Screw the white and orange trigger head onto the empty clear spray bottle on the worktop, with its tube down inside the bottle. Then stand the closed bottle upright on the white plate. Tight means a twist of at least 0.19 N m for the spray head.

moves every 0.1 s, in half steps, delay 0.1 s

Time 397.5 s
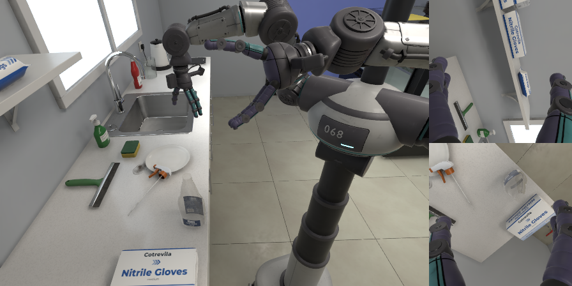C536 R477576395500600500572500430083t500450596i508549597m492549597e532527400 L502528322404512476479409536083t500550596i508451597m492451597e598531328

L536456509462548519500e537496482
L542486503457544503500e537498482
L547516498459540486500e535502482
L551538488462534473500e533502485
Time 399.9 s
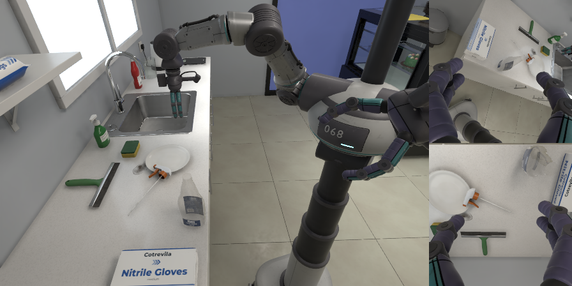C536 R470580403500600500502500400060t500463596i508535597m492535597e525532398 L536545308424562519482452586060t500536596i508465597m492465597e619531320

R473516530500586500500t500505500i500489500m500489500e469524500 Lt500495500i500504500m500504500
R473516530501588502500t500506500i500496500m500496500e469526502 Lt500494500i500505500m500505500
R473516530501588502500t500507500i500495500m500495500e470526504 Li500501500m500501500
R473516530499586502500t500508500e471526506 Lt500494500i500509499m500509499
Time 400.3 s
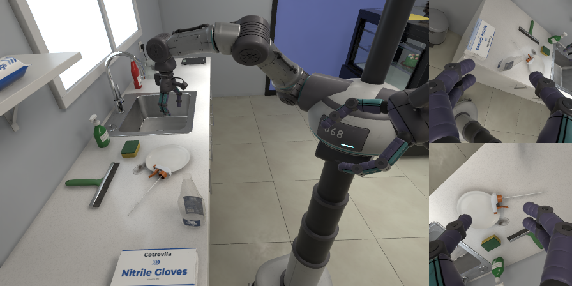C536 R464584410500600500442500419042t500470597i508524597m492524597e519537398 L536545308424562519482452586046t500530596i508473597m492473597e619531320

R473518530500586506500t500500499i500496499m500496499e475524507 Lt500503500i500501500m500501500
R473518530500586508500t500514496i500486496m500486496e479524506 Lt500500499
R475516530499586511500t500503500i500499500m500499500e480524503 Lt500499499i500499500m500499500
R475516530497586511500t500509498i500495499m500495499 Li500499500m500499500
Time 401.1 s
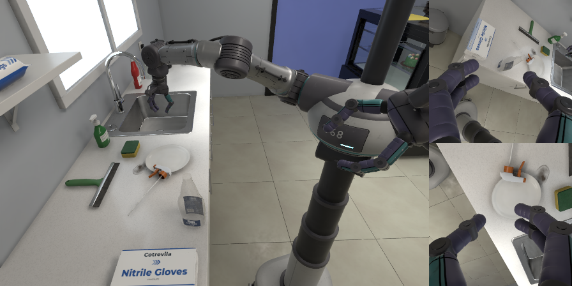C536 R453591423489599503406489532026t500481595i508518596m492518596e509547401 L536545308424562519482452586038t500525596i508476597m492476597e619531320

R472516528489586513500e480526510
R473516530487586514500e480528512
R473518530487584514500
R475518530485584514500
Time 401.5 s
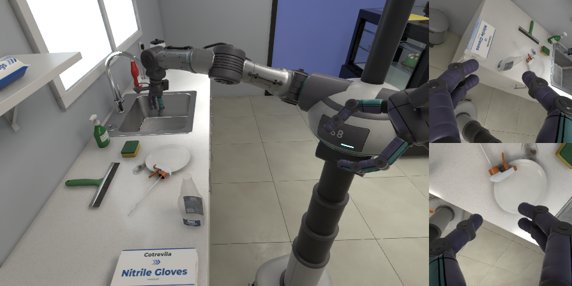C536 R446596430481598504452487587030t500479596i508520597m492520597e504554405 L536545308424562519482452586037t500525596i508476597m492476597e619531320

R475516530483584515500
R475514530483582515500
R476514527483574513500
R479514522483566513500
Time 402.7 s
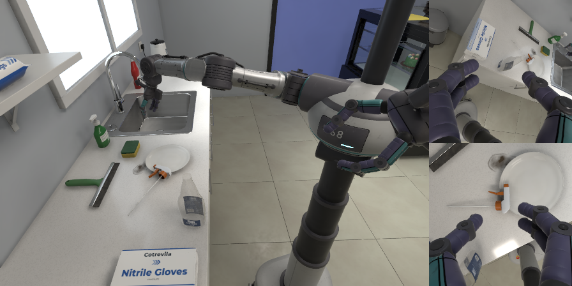C536 R437601440470595508546507589030t500479596i508520597m492520597e500560412 L536545308424562519482452586037t500525596i508476597m492476597e619531320

R500506500 L500506500
R500516500e499518498 L500516500e500516500
R500526500e500528500 L502528499e500530500
R502536501e500538500 L502536501e500540500
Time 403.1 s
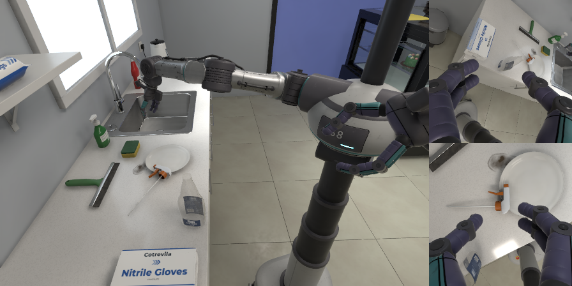C536 R437603440470595508546507589030t500479596i508520597m492520597e500562411 L535547308424562519482452586037t500525596i508476597m492476597e619532320

R502546501e500542500 L501544502e502542499
R500552500e499546498 L500552500e502544499
R500550500e499546498 L500550500e501544498
R500544500e500544500 L502544499e502542499
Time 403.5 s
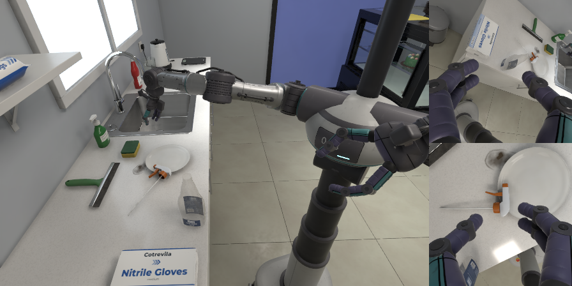C536 R437613440470595508546507589030t500479596i508520597m492520597e500571411 L536556308424562519482452586037t500525596i508476597m492476597e619541319

R500540500e500542500 L502542499e500542500
R500540500e500542500 L500542500e500542500
R500540500e500540500 L500540500e500542500
R500540500e500540500 L500540500e500542500
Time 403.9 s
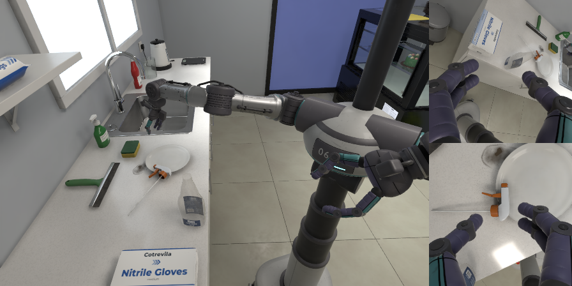C536 R437623440470595508546507589030t500479596i508520597m492520597e500583411 L536567308424562519482452586037t500525596i508476597m492476597e619552319

R502538499e500540500 L501538502e500542500
R502540501e500542500 L501540502e500542500
R500540500e500542500 L502542499e500542500
R500540500e500542500 L502540499e500542500
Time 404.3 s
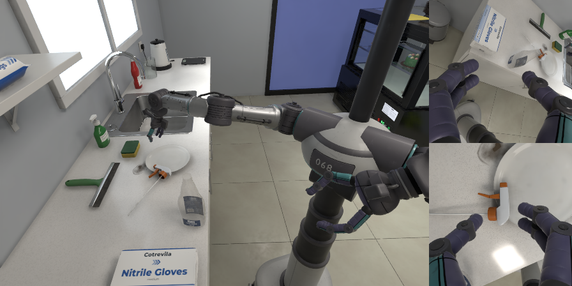C536 R437632440470595508546507589030t500479596i508520597m492520597e500592411 L536576308424562519482452586037t500525596i508476597m492476597e619561319

R500542500e500542500 L500542500e500542500
R500542500e500542500 L500542500e500542500
R500540500e500542500 L500540500e498540501
R502540501e500540500 L500540500e500540500
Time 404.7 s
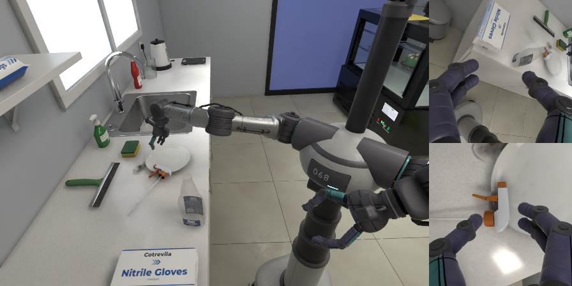C536 R437641439470595508546507589030t500479596i508520597m492520597e500601411 L536585308424562519482452586037t500525596i508476597m492476597e619570319

R502540501e500540500 L501540502e500540500
R500534500e501538502 L502534501e499540502
R500522500e501532504 L502522499e497534503
R500510500e501518502 L500510500e497520503
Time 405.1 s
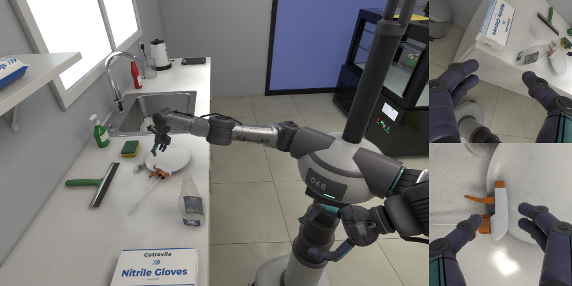C536 R437649440470595508546507589030t500479596i508520597m492520597e500609411 L536593308424562519482452586037t500525596i508476597m492476597e619579320

hold
hold
hold
hold
R494520502502500499500t500502500i500499500m500499500
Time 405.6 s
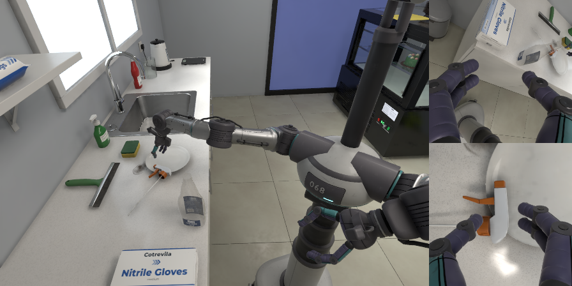C536 R437649440470595508546507589030t500479596i508520597m492520597e500609411 L536593308424562519482452586037t500525596i508476597m492476597e619579320

R486538504t500505499i500496499m500496499
R482552503504500499500t500501500i500499500m500499500
R480558503506500498500t500504499i500496499m500496499
R484554502t500499500i500501500m500501500
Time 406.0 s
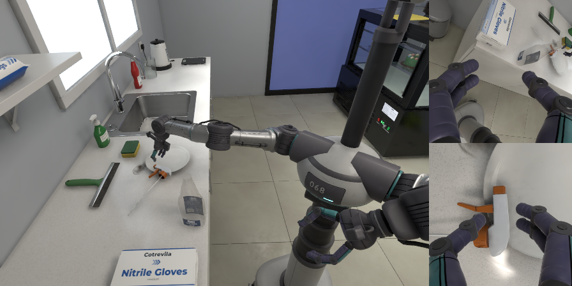C536 R435656440470595510546505589025t500482595i508518596m492518596e498614413 L536593308424562519482452586037t500525596i508476597m492476597e619579320

R488546503
R492536502t500498501
R496526501
R498514501
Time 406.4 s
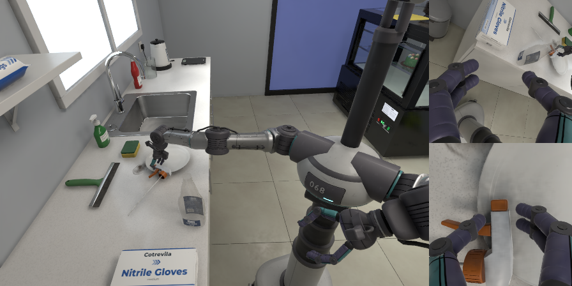C536 R432667441471595511546503589026t500481596i508519596m492519596e497622418 L536593308424562519482452586037t500525596i508476597m492476597e619579320

hold
hold
Rt500501500i500499500m500499500
Rt500505500i500496500m500496500
hold
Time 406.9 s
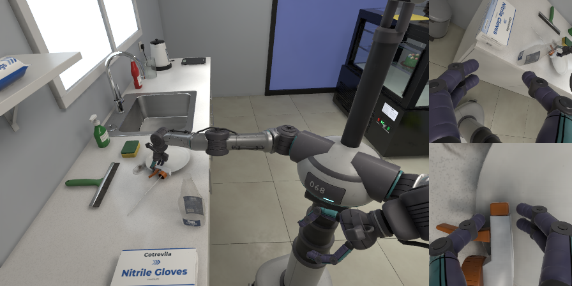C536 R432668441471595511546504589026t500481596i508519596m492519596e497622418 L536593308424562519482452586037t500525596i508476597m492476597e619579320

Ri500496500m500496500
Rt500505500i500496500m500496500
Rt500505500i500496500m500496500
Rt500505500i500496500m500496500
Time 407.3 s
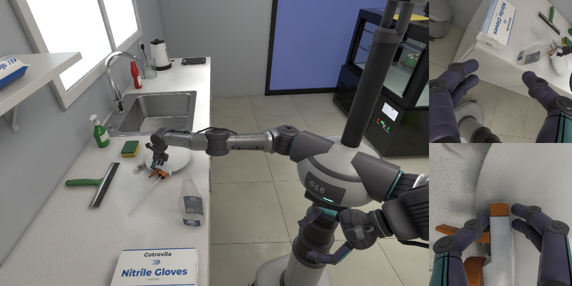C536 R431668441471595511546504589016t500486596i508514596m492514596e497623418 L536593308424562519482452586037t500525596i508476597m492476597e619579320

Rt500501500i500496500m500501500
Rt500499500i500496500
Rt500511495i500493497m500491497
Rt500522488i500485493m500483493
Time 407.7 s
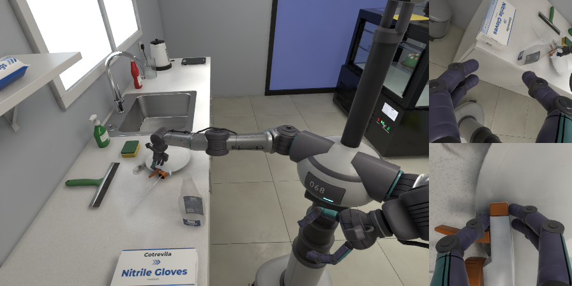C536 R432668441471595511546504589015t500487596i508511597m492514597e497623418 L536593308424562519482452586037t500525596i508476597m492476597e619579320

Rt500528481i500480489m500478489
hold
Ri500479489m500478489
Rt500525483
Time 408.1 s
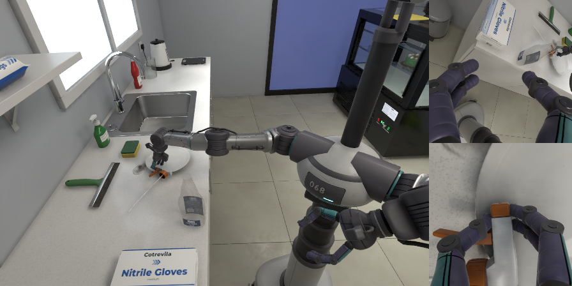C536 R432668441471595511546504589010t500490595i508511596m492513596e497623418 L536593308424562519482452586037t500525596i508476597m492476597e619579320

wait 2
R501494502 L500496500
R501484502e499486498 L500484500e500484500
R502468499e499470498 L502468499e502466499
R502454499e499456498 L502454501e500456500
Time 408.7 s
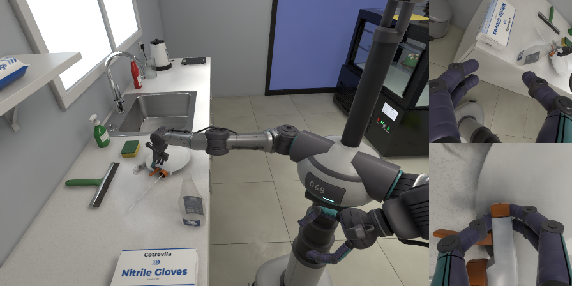C536 R432667441471595511546504589010t500490595i508511596m492513596e497621418 L535592308424562519482452586037t500525596i508476597m492476597e619578320

R500448500e500452500 L500448500e496456501
R500448500e500452500 L500448500e496456501
R500452500e500456500 L500454500e498456501
R500458500e500458500 L501458502e500458500
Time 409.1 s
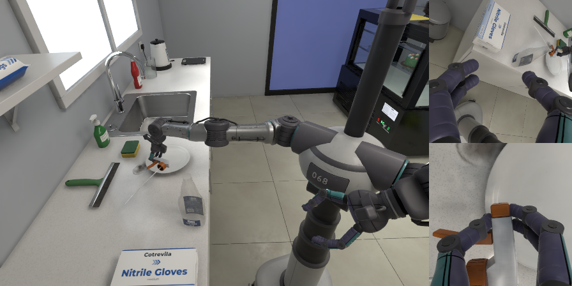C536 R432655441471595511546504589010t500490595i508511596m492513596e497609418 L536580308424562519482452586037t500525596i508476597m492476597e618566320

R500460500e500460500 L501460502e500458500
R500462500e500460500 L502462499e502460499
R502470499t500524484i500479488e499466498 L502470499e503462497
R502484501e499480498 L500484500e503476497
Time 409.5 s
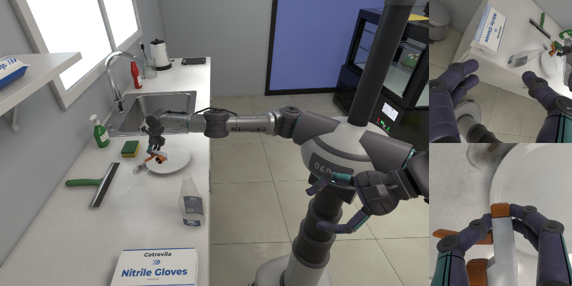C536 R431648441471595511546503589010t500490595i508511596m492513596e497603418 L536573308424562519482452586037t500525596i508476597m492476597e618560320

L500496500
R500500500
hold
hold
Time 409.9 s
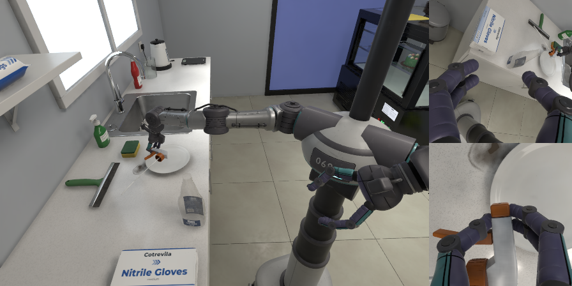C536 R432646441471595511546504589010t500490595i508511596m492513596e497600418 L536571308424562519482452586037t500525596i508476597m492476597e619557320

R500472500
R501444498500498500500
R509420487499492498500
R517408471499482496500
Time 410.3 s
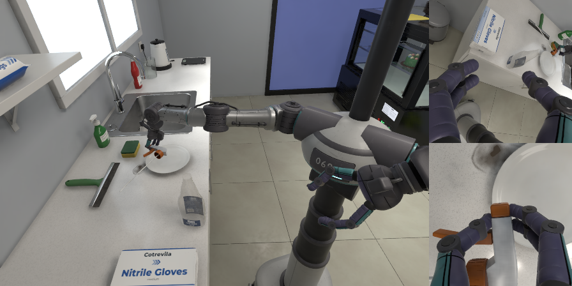C536 R432640440471595511545504589010t500490595i508511596m492513596e497597418 L536571308424562519482452586037t500525596i508476597m492476597e619557320

R529414445498468492500
R540428425497456490500
R544438418495448489500
R543444420495446489500e528460457
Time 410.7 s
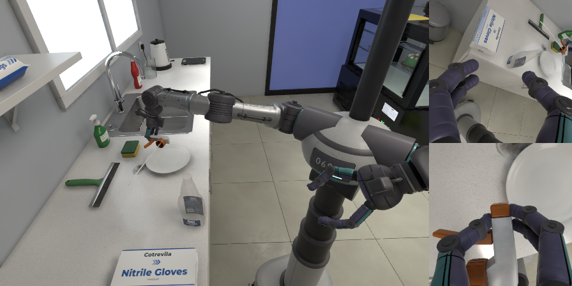C536 R438621427474597502520503598010t500490595i508511596m492513596e503582407 L536571308424562519482452586037t500525596i508476597m492476597e619557320

R540448425495448491500t500524485m500477488e526468464
R537450430496448493500
R536452432495446495500
R534452435495446495500
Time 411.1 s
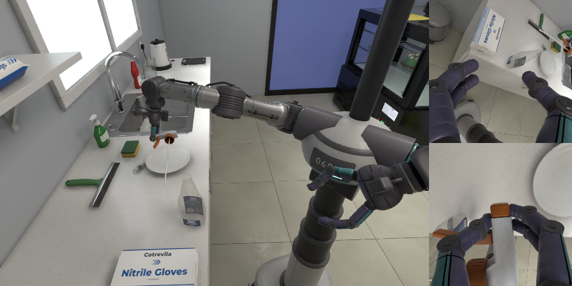C536 R446612413481598491486506599010t500490595i508511596m492512596e507576401 L536571308424562519482452586037t500525596i508476597m492476597e619557320

R533454437495448497500
R531456440494448500500
R531458440492448500500
R530460444492448502500
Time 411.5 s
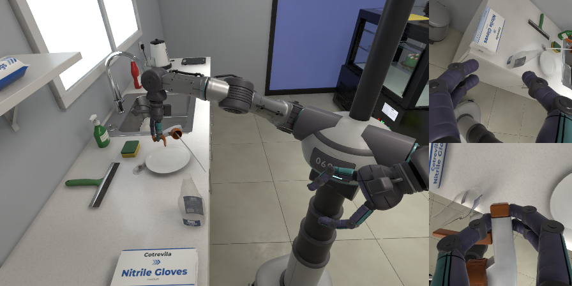C536 R453601397489597480445511583010t500490595i508511596m492512596e513570399 L536571308424562519482452586037t500525596i508476597m492476597e619557320

R529460445493446504500
R527462447493446504500
R527462447491448506500e505496497
R530466449491448506500
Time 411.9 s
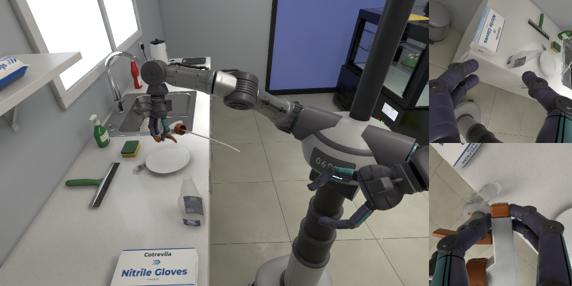C536 R459593387495596473420512559010t500490595i508511596m492512596e514567398 L536571308424562519482452586037t500525596i508476597m492476597e619557320

R535476451492448508500
R537484455490450511500
R542492456489450511500
R544496457489450511500
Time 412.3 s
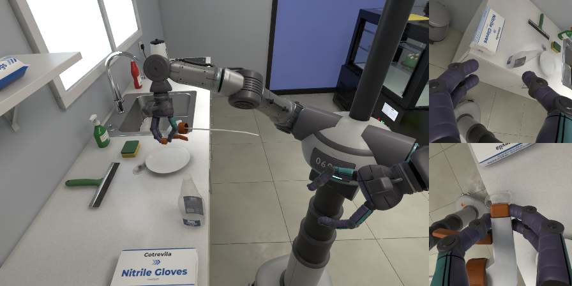C536 R467588375501594465402508519010t500490595i508510596m492512596e520564394 L536571308424562519482452586037t500525596i508476597m492476597e619557320

R545500459489450513500
R545502459490450515500
R547502460488450516500
R547502460488450518500e541482491
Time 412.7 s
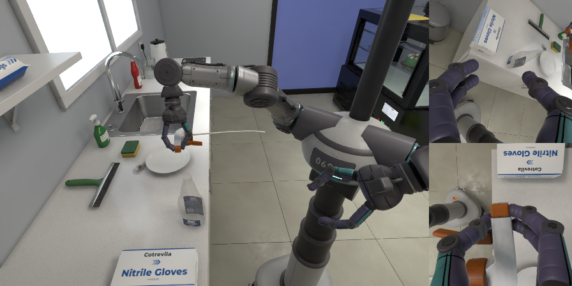C536 R476588365506591459402498482010t500490595i508510596m492512596e529561389 L536571308424562519482452586037t500525596i508476597m492476597e619557320

R545504461488452518500e539480498
R544504463488452518500e536484496
R544504463487452520500e535482501
R544504463485452523500e533482506
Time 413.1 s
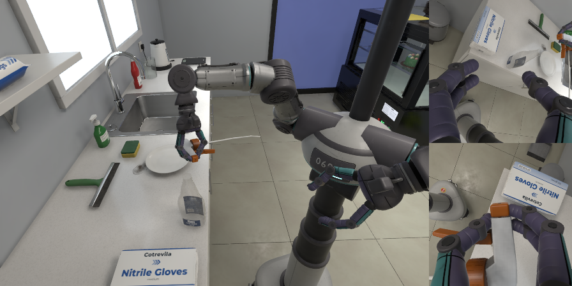C536 R485589358509588454413484453010t500490595i508510596m492512596e535558389 L536571308424562519482452586037t500525596i508476597m492476597e619557320

R542502464485454523500e528482511
R542502464485454521500e523484510
R542504464485454523500e522484513
R542504464484456525500e521486515
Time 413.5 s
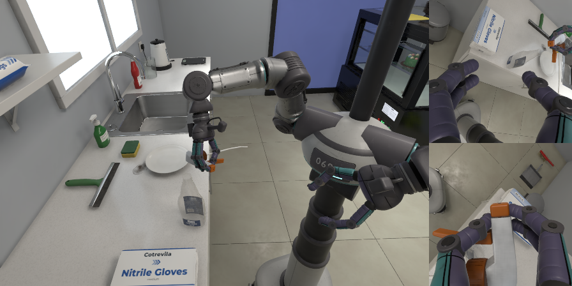C536 R494590350512585449438466429010t500490595i508510596m492512596e541554390 L536571308424562519482452586037t500525596i508476597m492476597e619557320

R543502466484456525500e515486519
R541502466482456526500e512488515
R540504464482456526500e510490514
R540504464482458526500e504490515
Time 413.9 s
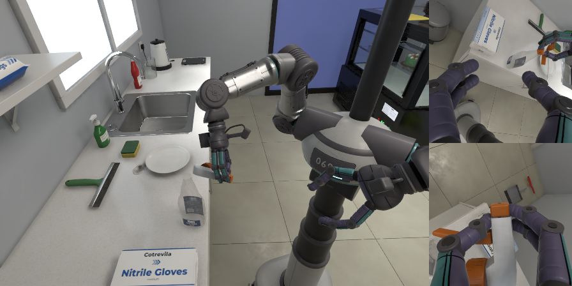C536 R504591341515580442477446419010t500490595i508510596m492512596e546551394 L536571308424562519482452586037t500525596i508476597m492476597e619557320

R541502466480458526500
R539502467481458528500
R539502467481460528500
R539504467481460528500
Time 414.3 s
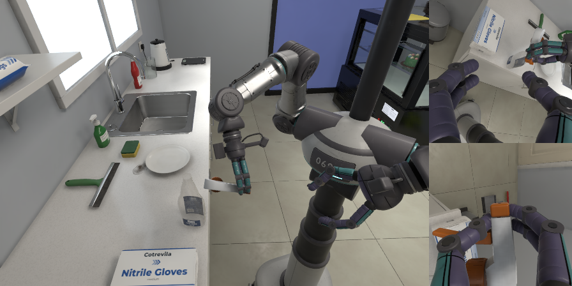C536 R513591333518575436514434426010t500490595i508510596m492512596e547550396 L536571308424562519482452586037t500525596i508476597m492476597e619557320

R539504467479460529500
R539502467477462529500
R539502467477462529500
R539504469477462531500 L498500501
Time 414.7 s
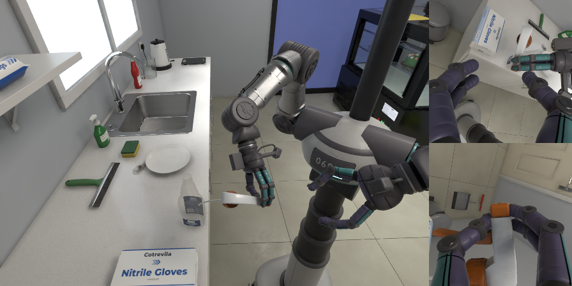C536 R520592326521570431544430443010t500490595i508510596m492512596e547550396 L536571308424562519482452586037t500525596i508476597m492476597e619557320

R534504472479466529500t500524486i500479488m500477487e499504496 L490508503494506502500
R531502475482472524500 L481516507486510502500
R523502479484478519500 L479516508484512502500
R517502485490482515500 L481514505488510503500
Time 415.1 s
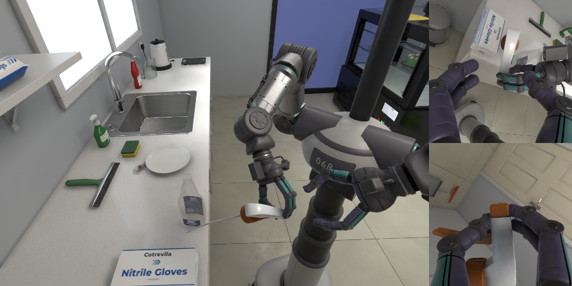C536 R528593319525563427571436470010t500489596i508510596m492512596e546550396 L533573309424563519486457589037t500525596i508476597m492476597e616557319

R510500491494490508500 L488508503494506502500
hold
hold
hold
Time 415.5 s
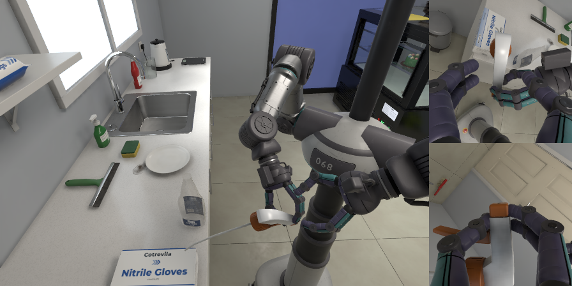C536 R530593318527561426576439477010t500489596i508510596m492511596e545551395 L531575310424563519490460591037t500525596i508476597m492476597e615558319

hold
L491510505498500499500t500498500i500502500m500502500
L477520508497502497500t500496500i500503500m500503500
L468528513497502495500t500489497i500509498m500509498
L464532514497502497500t500498500i500502500m500502500
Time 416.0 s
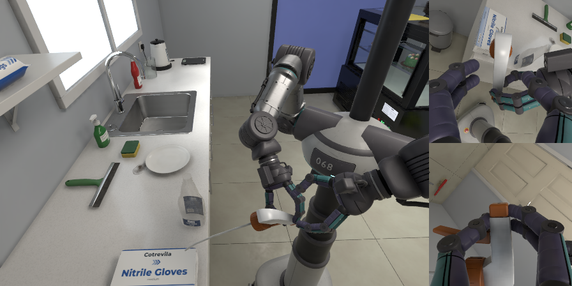C536 R530593318527561426575439477010t500489596i508510596m492511596e545551395 L528577311426564519490462592033t500522596i508478597m492478597e611558320

L466532511498502499500t500497500i500503500m500503500
L469526508498500499500t500502502i500499501m500499501
Rt500525484i500480489m500479488 L477522506t500501501
L483516505
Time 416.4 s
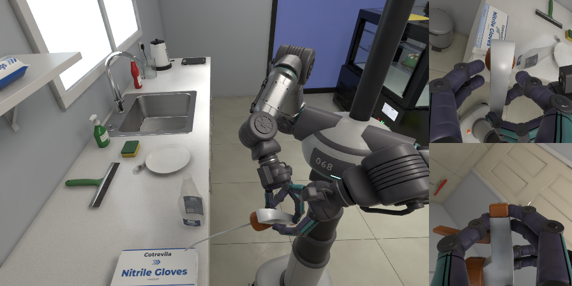C536 R530593318527561426575439477010t500489596i508510596m492511596e545551395 L521584313427566518490464593027t500519596i508481597m492481597e605560320

L490508503
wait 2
Lt500498500i500502500m500502500
Lt500495500i500505500m500505500
Lt500495500i500505500m500505500
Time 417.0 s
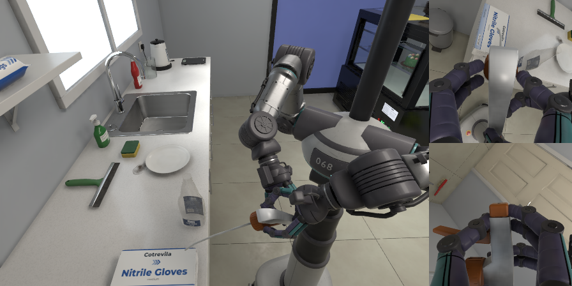C536 R530593318527561426575439477010t500489596i508510596m492511596e545551395 L519585313427566518490464593027t500519596i508481597m492481597e604560320

Lt500495500i500506500m500506500
Lt500494500i500506500m500506500
Li500506500m500506500
Lt500493497i500506498m500506498
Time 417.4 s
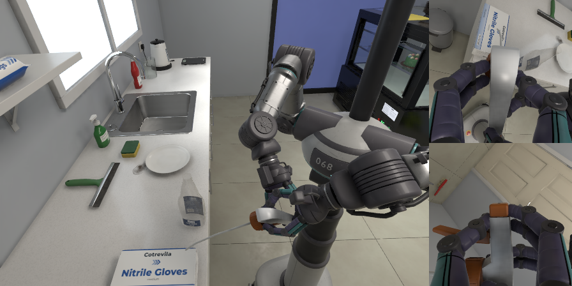C536 R530593318527561426575439477010t500489596i508510596m492511596e545551395 L519585313427566518490464593018t500515597i508486597m492486597e604560320

Lt500481490i500515493m500515493
Lt500472481i500523487m500523487
Lt500469479i500525486m500525486
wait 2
Rt500514494i500489496m500489496
R499498504t500501500i500499500m500499500
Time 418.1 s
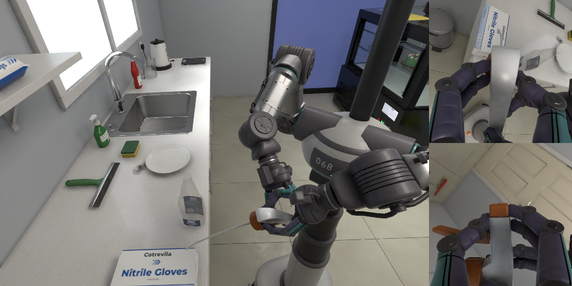C536 R530593318527561426575439477010t500489596i508510596m492511595e545551395 L519585313427566518490464593017t500515597i508486597m492486597e604560320

R493484519t500499500i500501500m500501500
R486472539502498501500
R482482563513494503500t500500499i500500499m500500499
R484510573526490505500t500496500i500504500m500503500 L501500502
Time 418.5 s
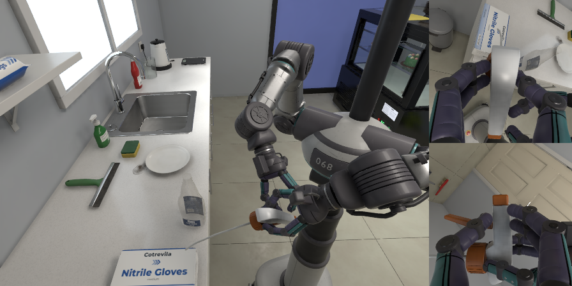C536 R527590325528564429576440476013t500488596i508511596m492512596e546548401 L519585313427566518490464593017t500515597i508486597m492486597e604560320

R493554566540484512500t500492500i500508501m500508501e515498496
R501592558552478515500t500491500i500510501m500510501
R504606559558476515500t500493500e501514466
R501604566558474515500t500499500i500502500m500501500e486516473
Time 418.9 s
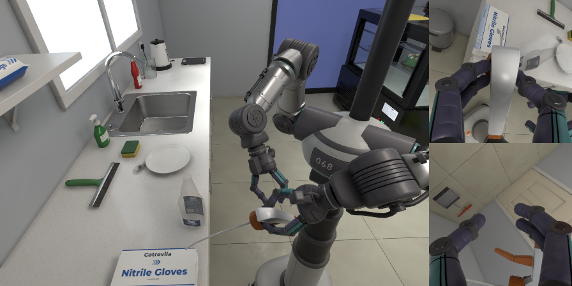C536 R527606339529587460585458469030t500479596i508519597m492521597e547549397 L519586313427566518490464593017t500515597i508486597m492486597e604560320

R497592573559472517500t500498500i500503500m500502500e483516476
R496582576559472517500t500495500i500506500m500504500e486516473 L504496501
R492572577557470518500t500491500i500509500m500508500e486518473 L522482504501500502500
R486564578557468518500t500489500i500511500m500511500e483520476 L542466509
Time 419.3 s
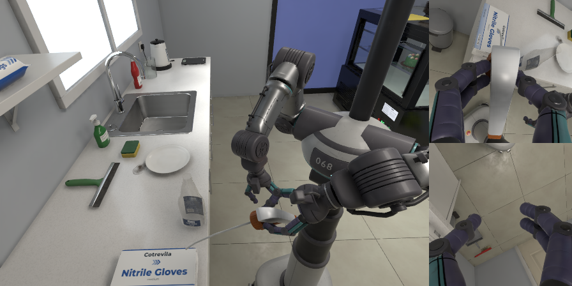C536 R525625356521598505595481475038t500475596i508525597m492524597e544553392 L521584314426565518490464593017t500515597i508486597m492486597e606559320

R482554577555466518500t500488500i500512500m500512500e483520476 L558450515501500502500
R477544577553466521500t500488500i500512500m500513500e484520478 L569440517501500502500
R474534571551464521500t500488500i500512500m500512500e484522478 L575436517501500504500
R470528564551460521500t500488500i500512500m500512500e486524477 L576436519
